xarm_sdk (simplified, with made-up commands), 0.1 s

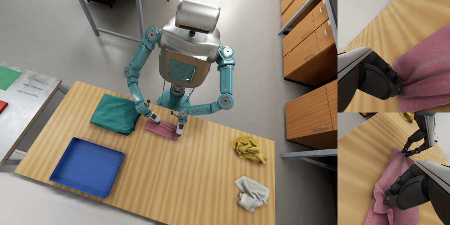R 484 -81 824, 0 1 -100, 21 98 1, 0, tips 16 36 125, 21 50 125, 5 49 124. L 519 114 824, 2 0 -100, -98 -22 -1, 1, tips 11 -34 125, 21 -49 125, 5 -51 126. Base. Camera 797 39 1887, -37 -4 -93, -29 95 7
right.set_servo_cartesian([484.5, -80.9, 823.9, 179.3, -0.1, 168.0])
right.set_gripper_position(0)
right.move_thumb(15.7, 36.0, 125.5)
right.move_index(20.6, 50.0, 125.4)
right.move_middle(4.6, 48.7, 124.0)
left.set_servo_cartesian([519.0, 114.3, 823.6, -179.1, -0.1, -77.6])
left.set_gripper_position(12)
left.move_thumb(11.0, -33.6, 125.1)
left.move_index(21.0, -49.0, 125.2)
left.move_middle(4.6, -50.9, 125.8)
base.move(0.0, 0.0, 0.0)

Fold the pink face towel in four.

right.set_servo_cartesian([484.7, -82.2, 821.6, 179.2, -0.2, 168.3])
right.move_thumb(17.0, 57.2, 117.7)
right.move_index(19.7, 38.4, 121.1)
right.move_middle(4.9, 46.5, 122.8)
left.set_servo_cartesian([518.8, 114.3, 821.6, -179.4, 0.0, -77.9])
left.set_gripper_position(0)
left.move_thumb(17.1, -54.4, 117.8)
left.move_index(19.7, -37.5, 120.3)
left.move_middle(4.8, -43.5, 122.1)
base.move(0.1, -0.2, 0.0)
